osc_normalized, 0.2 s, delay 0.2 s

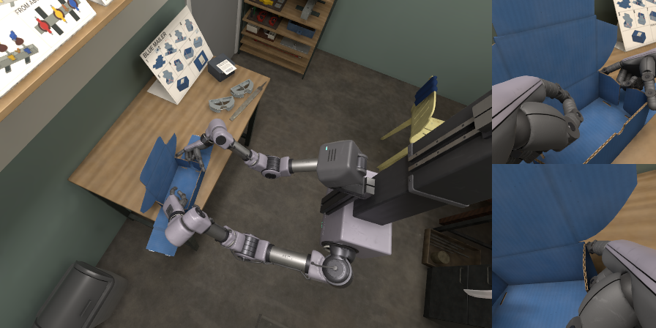R 701 -49 883, -12 80 -59, 97 -5 -26, 96, tips 22 -29 116, 30 137 104, 5 41 66, -11 38 58, -27 36 54. L 649 114 940, -19 -49 -85, -93 36 0, 0, tips 33 -78 94, 26 -110 121, 5 -40 64, -11 -38 58, -27 -36 55. Base. Camera 429 355 1940, 3 -43 -90, -96 -27 10

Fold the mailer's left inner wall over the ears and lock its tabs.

[0.000, 0.000, 0.000, 0.000, 0.000, 0.000, -1.00, 0.000, 0.000, 0.000, 0.000, 0.000, 0.000, 0.000, 0.000, 0.000, 0.000, 0.000, 0.000, 0.000, 0.000, 0.000, -0.021, 0.110, -0.027, 0.037, -0.162, -0.136, 1.00, 0.000, 0.000, 0.000, 0.000, 0.000, 0.000, 0.000, 0.000, 0.000, 0.000, 0.000, 0.000, 0.000, 0.000, 0.000, 0.000, 0.000, 0.000]
